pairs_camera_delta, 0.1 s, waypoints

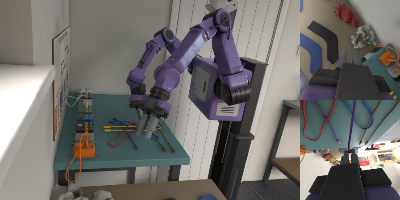R -26 95 1105, 20 93 -30, 89 -4 46, 10. L -19 110 812, -37 91 -19, -85 -24 47, 20. Base. Camera 1349, 11 -95 -31

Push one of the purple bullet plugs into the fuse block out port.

R: position x=-4 y=-27 z=+34 rotation rx=+0.8 ry=-0.2 rz=+0.0 grip=-10 | L: position x=+0 y=+0 z=+0 rotation rx=-0.2 ry=+0.3 rz=+0.1 | base forward=+0 left=+0 turn_left=+0.0
